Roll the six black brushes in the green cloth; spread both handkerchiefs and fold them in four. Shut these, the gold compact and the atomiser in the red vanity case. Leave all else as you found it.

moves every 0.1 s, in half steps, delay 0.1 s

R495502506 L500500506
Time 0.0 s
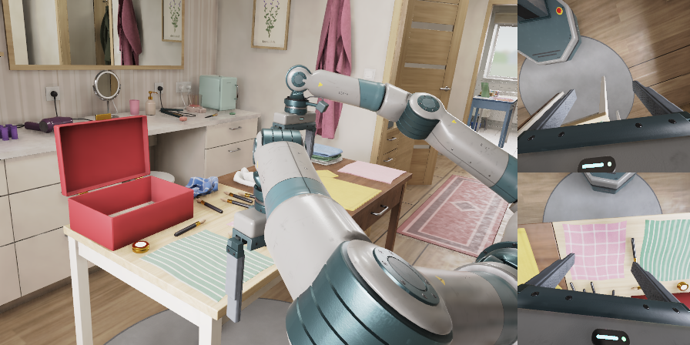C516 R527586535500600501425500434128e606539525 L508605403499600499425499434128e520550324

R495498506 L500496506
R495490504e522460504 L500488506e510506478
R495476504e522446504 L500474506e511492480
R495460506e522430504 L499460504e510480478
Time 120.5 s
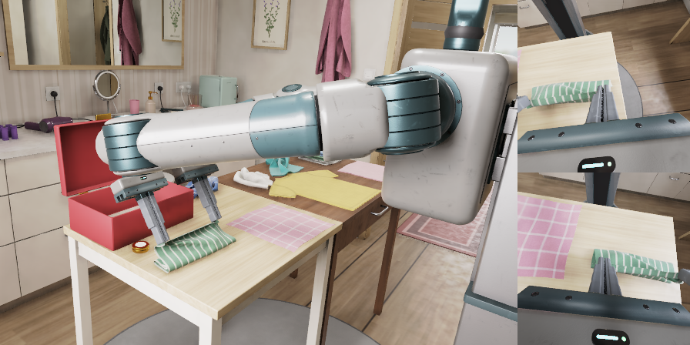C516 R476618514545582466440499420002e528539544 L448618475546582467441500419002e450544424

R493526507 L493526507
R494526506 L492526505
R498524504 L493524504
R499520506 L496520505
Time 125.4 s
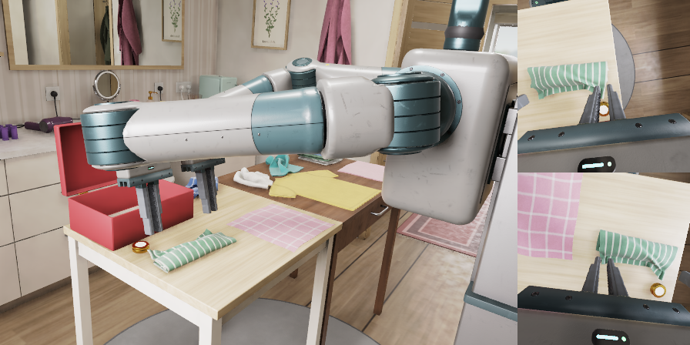C516 R472613520516598489440501420016e535519560 L441613480515598488441499420016e447536407

hold
hold
hold
hold
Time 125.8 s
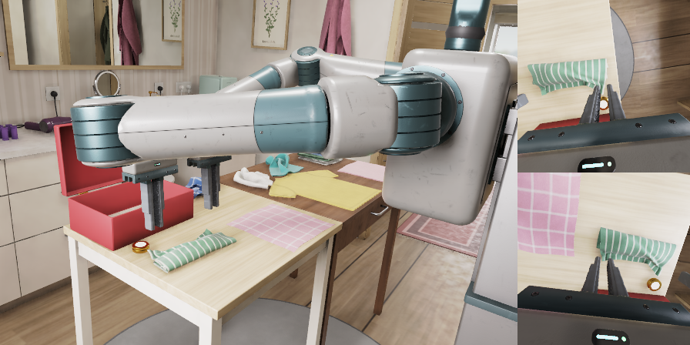C516 R472610519507600495440501420016e537513563 L441610479506600494441499420016e447533402

hold
hold
hold
R505498523502500503507 L503502501501506502504
R510494546503500505519 L504502500504514502511
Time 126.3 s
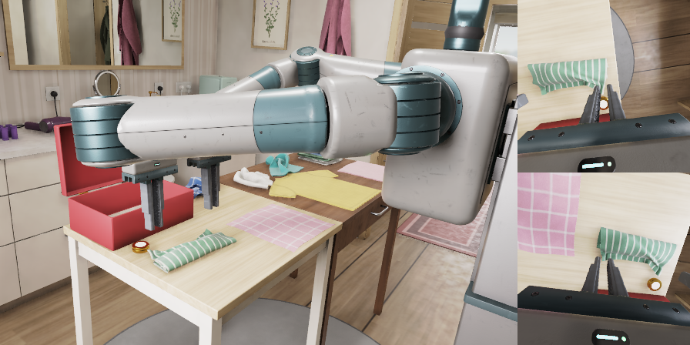C516 R472610519507600495440501420016e537513563 L441610480507600494441499419016e447533402

R518486579505500508500 L508502497505526504500
R524482601508500512513e545460552 L512500497505536504506
R527478616509500513500 L513502499506542506500
R530478621509498513512 L516502499506542506507
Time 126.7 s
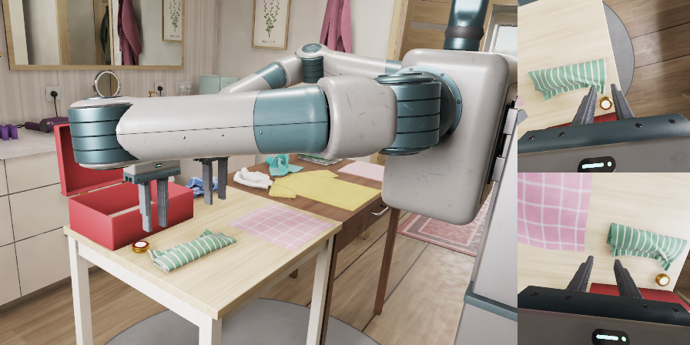C516 R475608530503600498440500420048e542510570 L442610479504600496431500427033e447533400

R527478623509498513500 L517504501506544506500
R522480619509500513506 L519504504506544506505
R512484599508500512500 L519506507505544504500
R501490580505500508505 L517506508503544501504
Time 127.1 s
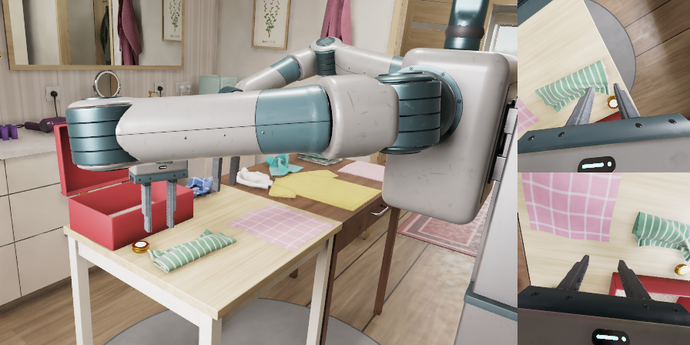C516 R479604549495600503441500419066e554505581 L445611479500600499415500447045e447533397

R494496565 L518506510500544500500
R488498560504500502506e507492503 L516508511500544500504
R486498559504500502500 L519508514500544500500
R485498557502500503505 L520508516500546500505
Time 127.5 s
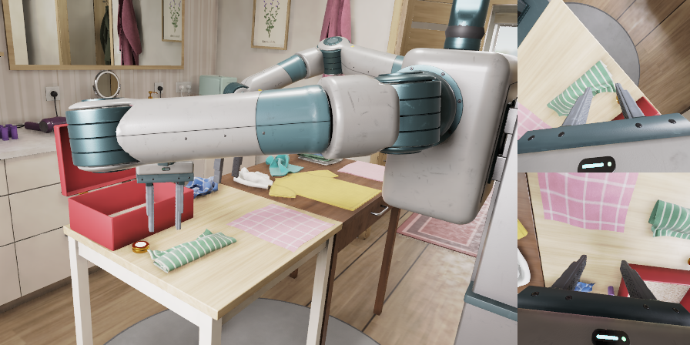C516 R479602561491599506441499419077e559504585 L448611480500600500405500470053e447534398

R485498557503500505500 L522508516498546501500e498492508
R485498557503500505506 L522508516498546501504
R484498560 L524508518500544500500
R483498559502500503505 L522508516500544500504
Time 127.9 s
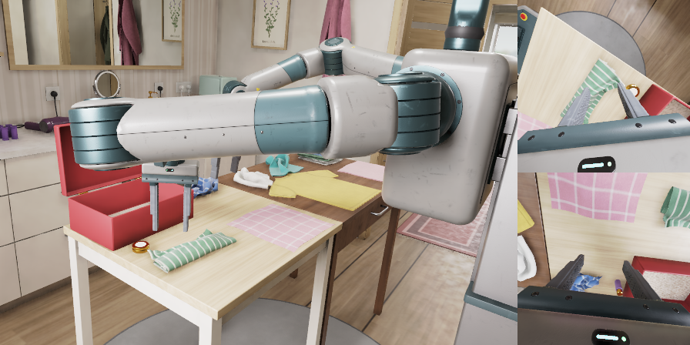C516 R476602571489599508441500419088e561505586 L451612482500600500400500496062e447534400

R485498557502500503500 L522510516500544500500
R485498557503500505505 L522510516500544500505
R485498557503500505500 L522510516500544500500
R485498557503500505506 L522508516500546500504
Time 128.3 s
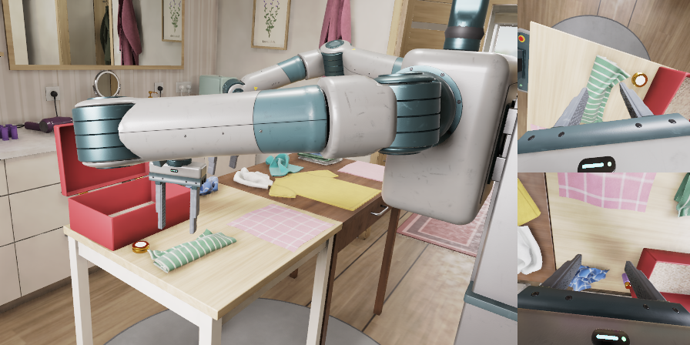C516 R474601580487599509441500419098e562507587 L455613485500600501402500521071e447534403

R485498557503500505500 L520508516498546501500
R485498557503500505505 L520510516498544501504
R484498556 L520510516500544500500e499492510
R481500560505500504512 L520512516500542500500
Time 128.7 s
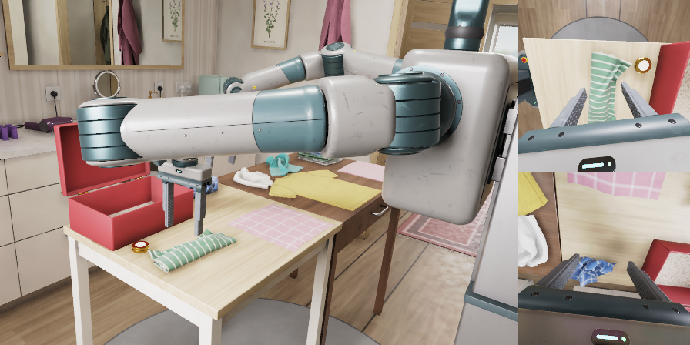C516 R471600589485598510441499419109e563508588 L458615487500600500411500546079e447535406

R472506571505500504500 L525520520500534500500
R461512580506500506507 L531532525500522500500
R457516578504500507500 L529538527500512500500
R462516567 L522534524
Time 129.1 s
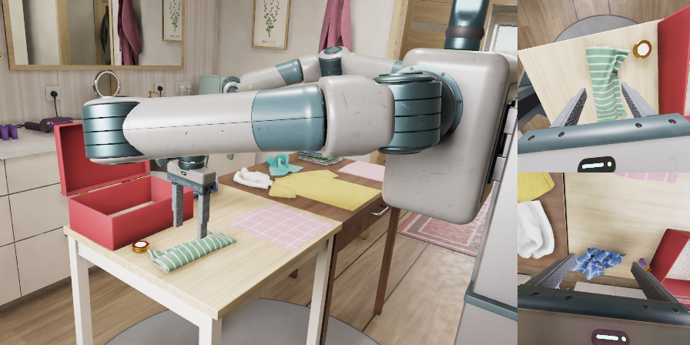C516 R467600600483598512441500419128e560512587 L462617490500600500422500563079e447535410

R474510545 L512524516
R486506523
hold
L503502501
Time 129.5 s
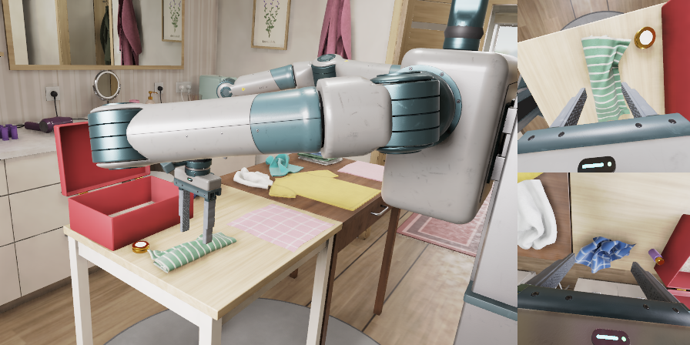C516 R462602609481597513441500419128e556517584 L465622493500600500424500565079e448538413

R501502502501502502500
hold
hold
hold
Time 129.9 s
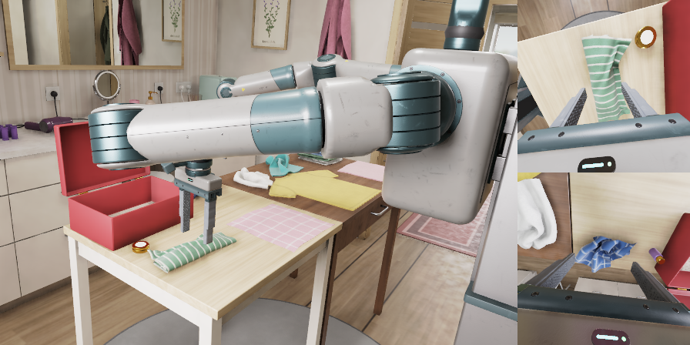C516 R462602609480597514441500420128e556517584 L465622493500600500424500565079e448538413

L501512502
L501524502
L503542501
L503550501
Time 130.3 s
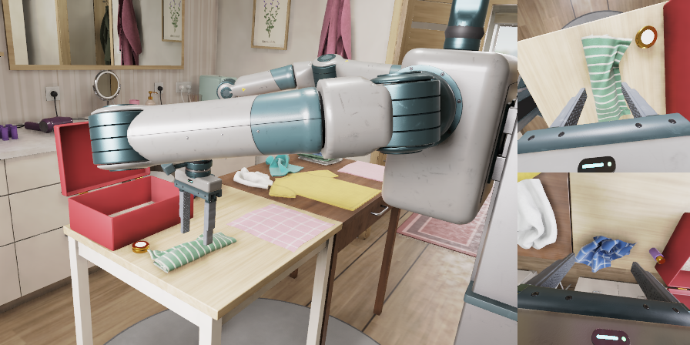C516 R462602609480597514440500420128e556517584 L465623493500600500424500565079e448539414

L503548501
L503540501
L501526502
L501518502
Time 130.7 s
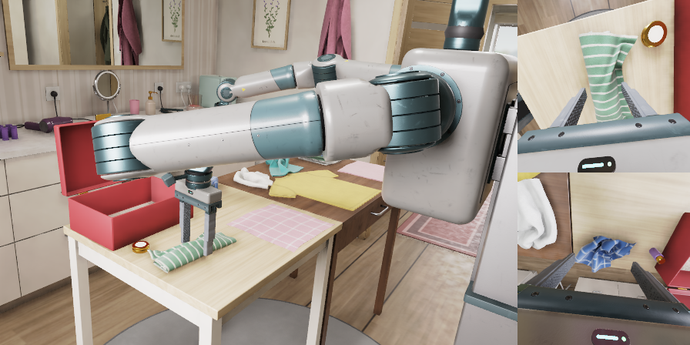C516 R462602609480597514440500420128e556517584 L465630493500600500424500565079e449543414

hold
hold
hold
L501502502500500500493
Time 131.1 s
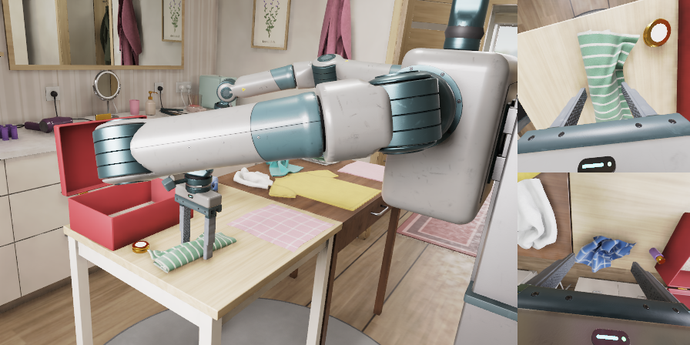C516 R462602609480597514440500420128e556517584 L465632493500600500424500565079e449544414

hold
hold
hold
L500502500500500500496
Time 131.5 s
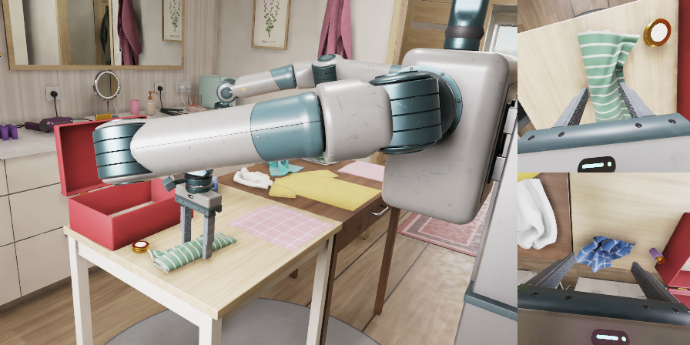C516 R462602609480597514440500420128e556517584 L465632493500600500424500565072e449545414

hold
L501502502500500500495
hold
L501502502500500500493
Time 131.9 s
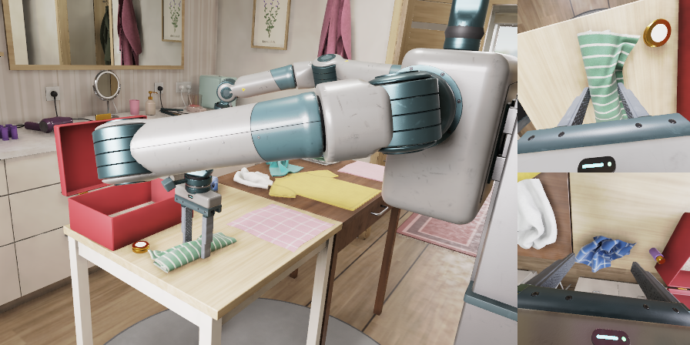C516 R462602609480597514440500420128e556517584 L465633493500600501424500565063e449545414

hold
hold
hold
L501502502500500500496
hold
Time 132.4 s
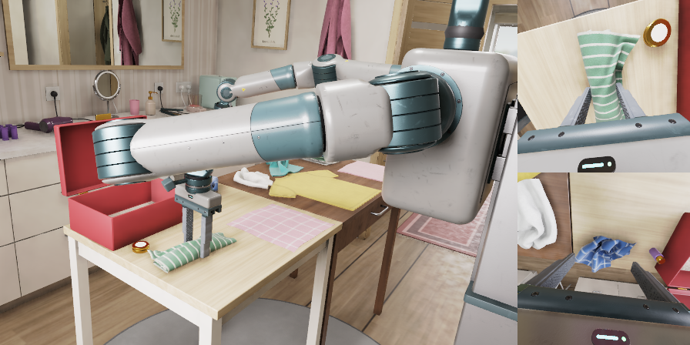C516 R462602609480597514440500420128e556517584 L465633493500600501424500565052e449545414

hold
hold
L501502502498500501494
hold
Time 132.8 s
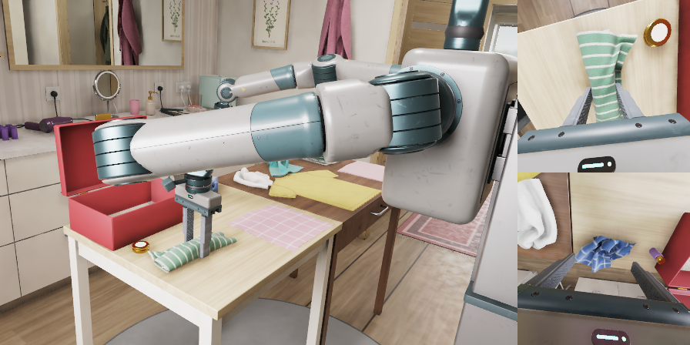C516 R462602609480597514440500420128e556517584 L465633493500600501424500565047e449545414

hold
L499500503500500500500
L501500502500500500496
hold
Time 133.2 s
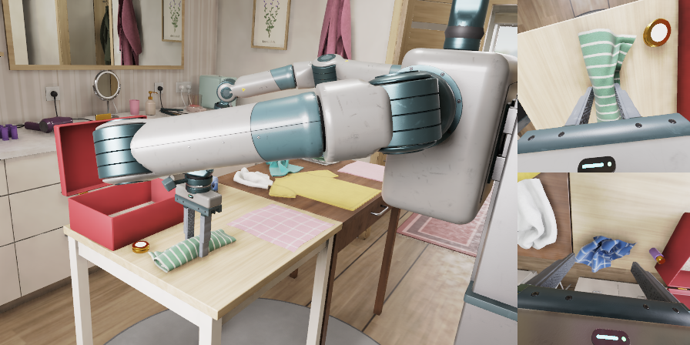C516 R462602609480597514440500420128e556517584 L465632493500600500424500565042e449545414

L501502502500500500494
hold
L500504500500500500497
hold
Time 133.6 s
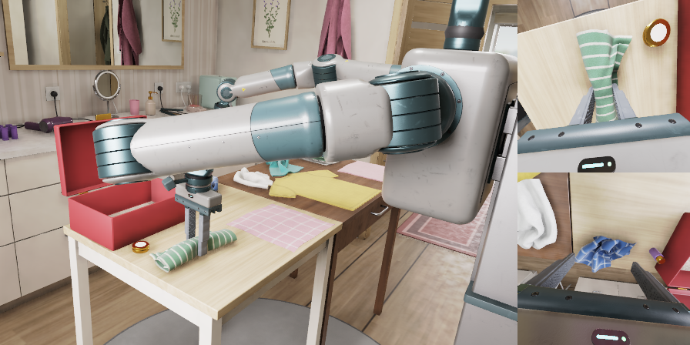C516 R462602609480597514440500420128e556517584 L465632493500600500424500565036e449544414

hold
L501502502
hold
hold
